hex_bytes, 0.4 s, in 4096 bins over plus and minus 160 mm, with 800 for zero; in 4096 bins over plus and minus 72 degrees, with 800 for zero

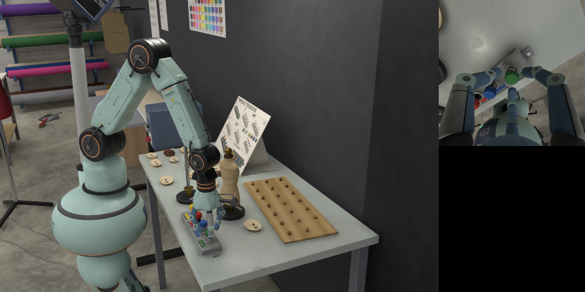R -67 714 1127, 0 100 0, -77 0 -64, 42, tips 0 -29 147, 25 14 147, -24 15 147. Base. Camera 782, -2 35 94, 100 5 0

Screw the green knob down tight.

8007FF534800800800B47800800800800800800800800800800800800
